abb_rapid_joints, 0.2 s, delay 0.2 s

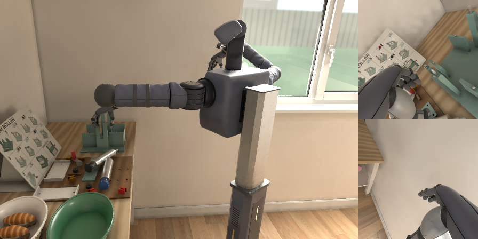R joints 81 73 -43 120 -99 98 -139, 456 -336 418, 0 0 -100, 100 0 0, 96, tips 15 -12 123, 21 106 124, 4 106 125, -13 107 122, -28 104 102. L joints 92 62 -105 107 45 -79 93, 565 375 176, 2 8 -100, -78 -63 -7, 55, tips 15 -12 124, 21 -82 125, 4 -82 126, -13 -82 122, -27 -85 110. Torso joints 815. Base. Camera -732 971 731, 71 -61 -34, -64 -77 4
T_ROB_R: MoveAbsJ [81.1,73.2,-42.7,119.8,-99.2,98.2,-139.2], vmax, fine, tool0;
T_ROB_R: g_MoveTo 96.0;
T_ROB_R: Set_thumb [14.9,-12.0,123.1];
T_ROB_R: Set_index [21.1,105.6,124.2];
T_ROB_R: Set_middle [3.9,106.3,125.3];
T_ROB_R: Set_ring [-12.6,106.7,121.6];
T_ROB_R: Set_little [-28.1,104.4,102.2];
T_ROB_L: MoveAbsJ [91.9,61.6,-105.1,106.8,44.9,-78.8,92.7], vmax, fine, tool0;
T_ROB_L: g_MoveTo 55.2;
T_ROB_L: Set_thumb [15.2,-11.6,124.2];
T_ROB_L: Set_index [21.5,-81.5,125.1];
T_ROB_L: Set_middle [3.7,-82.2,125.5];
T_ROB_L: Set_ring [-12.6,-82.3,121.6];
T_ROB_L: Set_little [-27.4,-84.7,109.5];
Set_torso [814.6];
Set_base [0.0,0.0,0.0];

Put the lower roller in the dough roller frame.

T_ROB_R: MoveAbsJ [81.2,73.0,-42.7,119.6,-99.2,98.4,-139.3], vmax, fine, tool0;
T_ROB_L: MoveAbsJ [85.3,70.2,-110.7,114.1,32.4,-69.8,95.0], vmax, fine, tool0;
T_ROB_L: Set_thumb [15.5,-11.9,124.2];
T_ROB_L: Set_index [21.7,-82.2,125.7];
T_ROB_L: Set_middle [3.6,-82.3,125.8];
T_ROB_L: Set_ring [-12.6,-82.4,121.6];
Set_torso [813.5];
